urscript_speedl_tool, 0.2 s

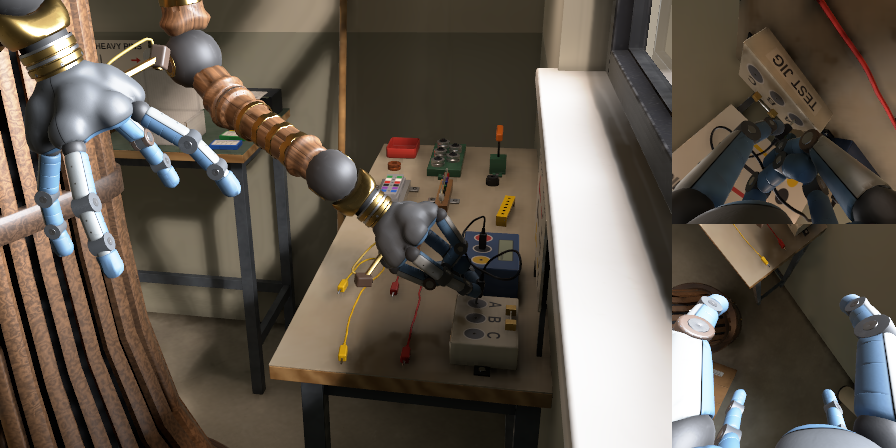R -233 329 789, 35 94 3, -7 5 -100, 195, tips 0 -110 179, 109 0 179, 0 109 179, -109 0 179. L 195 581 1060, 77 59 -23, -60 80 5, 0, tips 0 -22 141, 14 1 181, 0 23 107, -13 -1 180. Camera 1507, -1 40 91, 100 4 0

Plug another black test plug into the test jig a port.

speedl(in_tool([0.000, 0.000, 0.000, 0.00, 0.00, 0.00]), a=5) # right
rq_move(0) # right
set_thumb([0.000, 0.000, 0.000]) # right
set_index([0.000, 0.000, 0.000]) # right
set_middle([0.000, 0.000, 0.000]) # right
set_ring([0.000, 0.000, 0.000]) # right
speedl(in_tool([-0.004, 0.002, 0.002, 0.00, 0.00, 0.00]), a=5) # left
rq_move(255) # left
set_thumb([0.000, 0.000, 0.000]) # left
set_index([0.000, 0.000, 0.000]) # left
set_middle([0.000, 0.000, 0.000]) # left
set_ring([0.000, 0.000, 0.000]) # left
